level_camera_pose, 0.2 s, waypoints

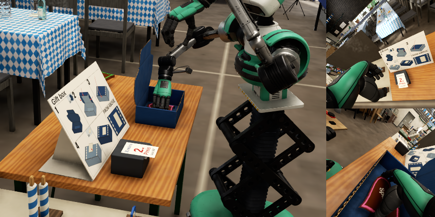R 68 793 1767, 0 100 0, -9 0 -100, 96, tips 15 -20 119, 22 108 123, 4 108 124, -12 102 122, -28 102 103. L 73 355 1321, 1 100 0, 99 -1 16, 31, tips 15 -24 124, 21 -71 126, 4 -70 125, -12 -71 122, -27 -73 109. Base. Camera 811, 3 40 91, 100 -8 0
R517698692500600500491500400096t500500500i500500500m500500500r500500500l500500500 L518589580501600500599499516031t500500500i500500500m500500500r500500500l500500500 B500500500

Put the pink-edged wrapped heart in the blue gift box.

R517699692500600500491500400096t498509502i498482504m501495501r501499500l500501500 L518589580501600500599499516032m500501500
